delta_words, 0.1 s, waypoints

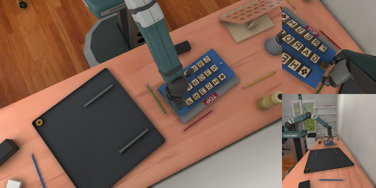R 125 1022 247, -27 85 44, 45 52 -73, 21, tips 15 22 124, 15 73 125, 6 43 74. Base. Camera 1849, 0 97 24, 100 0 0

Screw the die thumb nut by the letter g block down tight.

R right 3 down 5 away 1 tipnear 9 ccw 8 tipright 4 open 5t500498500i499507501m500500500 B501500500
